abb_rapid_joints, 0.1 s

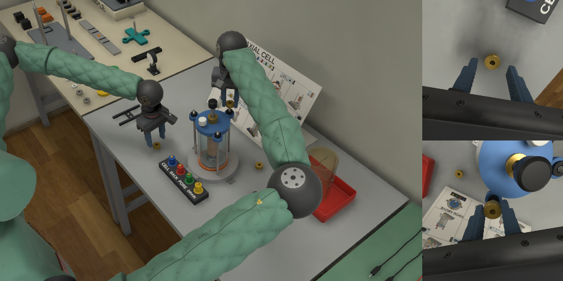R joints 104 14 -91 81 -77 94 -152, 826 113 245, 0 0 -100, -63 78 0, 27. L joints 106 62 -111 121 92 -80 152, 657 311 44, 0 -1 -100, -100 -8 0, 48. Torso joints 530. Base. Camera 82 -666 1151, 46 54 -71, 76 -65 -1
T_ROB_R: MoveAbsJ [104.5,13.7,-91.0,80.5,-77.2,94.4,-151.8], vmax, fine, tool0;
T_ROB_R: g_MoveTo 26.7;
T_ROB_L: MoveAbsJ [105.6,61.7,-111.0,120.6,92.4,-79.7,152.0], vmax, fine, tool0;
T_ROB_L: g_MoveTo 47.7;
Set_torso [529.8];
Set_base [0.0,0.0,0.0];

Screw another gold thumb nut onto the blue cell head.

T_ROB_R: MoveAbsJ [103.9,13.8,-91.0,81.0,-77.7,94.1,-154.9], vmax, fine, tool0;
T_ROB_R: g_MoveTo 0.0;
T_ROB_L: MoveAbsJ [104.1,61.6,-111.4,120.4,90.9,-78.5,152.2], vmax, fine, tool0;
